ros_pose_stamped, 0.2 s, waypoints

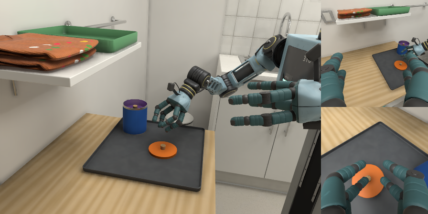R 538 -43 104, 60 41 -68, 57 -82 0, 30, tips 19 -23 131, 19 23 131, -19 19 131, -19 -20 131. L 413 314 336, 79 -55 -27, -58 -81 -5, 112, tips 19 66 131, 19 -66 131, -19 -66 131, -19 66 131. Base. Camera 612 739 499, -8 -92 -39, -100 6 6
right_pose: {position: {x: 0.5376, y: -0.0431, z: 0.1041}, orientation: {x: -0.875, y: -0.274, z: -0.381, w: 0.117}}
right_gripper: {position: 0.0300}
right_thumb: {thumb_x: 0.0186, thumb_y: -0.0231, thumb_z: 0.1310}
right_index: {index_x: 0.0186, index_y: 0.0231, index_z: 0.1313}
right_middle: {middle_x: -0.0186, middle_y: 0.0192, middle_z: 0.1314}
right_ring: {ring_x: -0.0186, ring_y: -0.0197, ring_z: 0.1307}
left_pose: {position: {x: 0.4126, y: 0.3143, z: 0.3362}, orientation: {x: 0.754, y: -0.258, z: 0.581, w: 0.165}}
left_gripper: {position: 0.1117}
left_thumb: {thumb_x: 0.0186, thumb_y: 0.0661, thumb_z: 0.1310}
left_index: {index_x: 0.0186, index_y: -0.0661, index_z: 0.1310}
left_middle: {middle_x: -0.0186, middle_y: -0.0661, middle_z: 0.1310}
left_ring: {ring_x: -0.0186, ring_y: 0.0661, ring_z: 0.1310}
base: {forward: 0.0000, left: 0.0000, turn_left: 0.000}

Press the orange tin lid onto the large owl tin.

right_pose: {position: {x: 0.5254, y: -0.0280, z: 0.0766}, orientation: {x: -0.874, y: -0.274, z: -0.383, w: 0.121}}
right_gripper: {position: 0.0295}
right_thumb: {thumb_x: 0.0186, thumb_y: -0.0227, thumb_z: 0.1313}
right_index: {index_x: 0.0186, index_y: 0.0232, index_z: 0.1316}
right_middle: {middle_x: -0.0186, middle_y: 0.0191, middle_z: 0.1315}
right_ring: {ring_x: -0.0186, ring_y: -0.0196, ring_z: 0.1308}
left_pose: {position: {x: 0.4127, y: 0.3141, z: 0.3362}, orientation: {x: 0.754, y: -0.257, z: 0.581, w: 0.165}}
base: {forward: 0.0000, left: -0.0001, turn_left: 0.000}
